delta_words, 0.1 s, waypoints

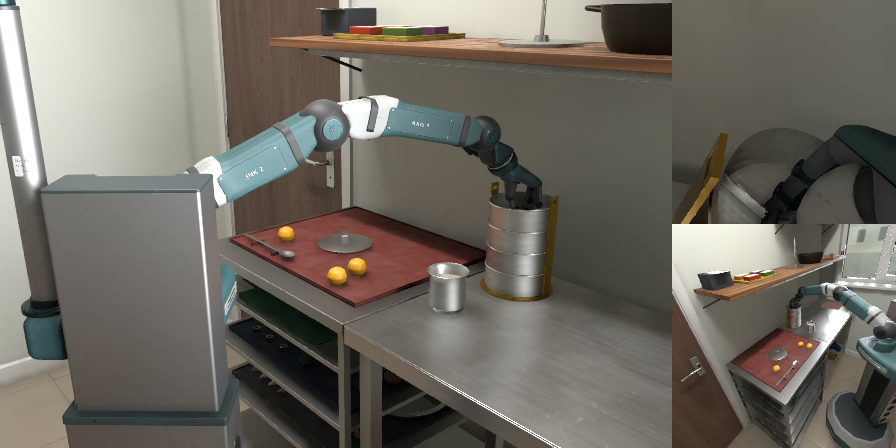R 411 462 1425, 0 99 14, 98 -3 21, 0, tips 15 43 124, 20 54 125, 3 53 124. Base. Camera 636, -1 32 95, 100 2 0

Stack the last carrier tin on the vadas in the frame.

R down 2 away 3 tipaway 1 cw 1t503529485i499481491m501493496 B500500500
